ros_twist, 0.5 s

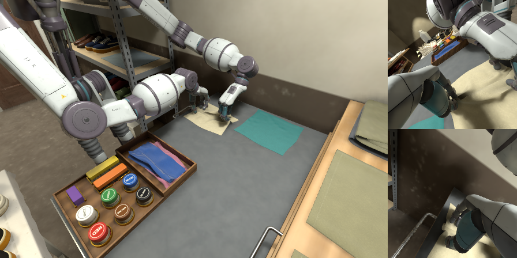R 378 357 23, 0 -1 -100, 21 98 -1, 37, tips 21 29 153, 30 87 155, 5 87 155. L 553 324 49, 1 -1 -100, 20 98 -1, 0, tips 23 -47 152, 31 -65 154, 7 -62 153. Base. Camera 804 -412 606, -39 66 -64, 87 50 -2

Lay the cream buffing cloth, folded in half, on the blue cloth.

right_twist: {linear: {x: -0.001, y: 0.001, z: -0.014}, angular: {x: 0.00, y: 0.02, z: 0.00}}
right_gripper: {position: 0.037}
right_thumb: {thumb_x: 0.000, thumb_y: 0.000, thumb_z: 0.000}
right_index: {index_x: 0.000, index_y: 0.000, index_z: 0.000}
right_middle: {middle_x: 0.000, middle_y: 0.000, middle_z: 0.000}
left_twist: {linear: {x: 0.000, y: 0.000, z: 0.000}, angular: {x: 0.00, y: 0.00, z: 0.00}}
left_gripper: {position: 0.000}
left_thumb: {thumb_x: 0.000, thumb_y: 0.000, thumb_z: 0.000}
left_index: {index_x: 0.000, index_y: 0.000, index_z: 0.000}
left_middle: {middle_x: 0.000, middle_y: 0.000, middle_z: 0.000}
cmd_vel: {linear: {x: 0.000, y: 0.000}, angular: {z: 0.000}}
